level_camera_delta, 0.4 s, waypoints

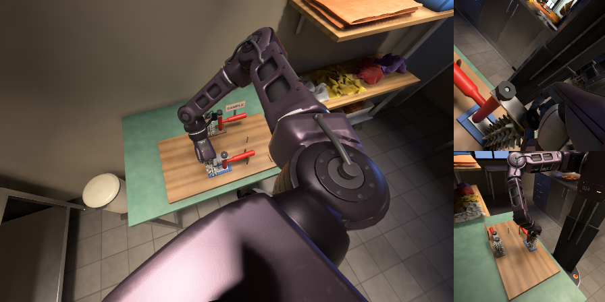R -63 573 268, -1 100 0, 44 0 -90, 10, tips 8 24 90, 15 56 90, 6 38 53, -9 36 47, -18 35 43. Base. Head -39 62. Camera 716, 0 88 47, 100 0 0

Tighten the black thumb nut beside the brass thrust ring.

R500499500500510499490t511523487i504481489m500500500r500500500l501499501 B500500500
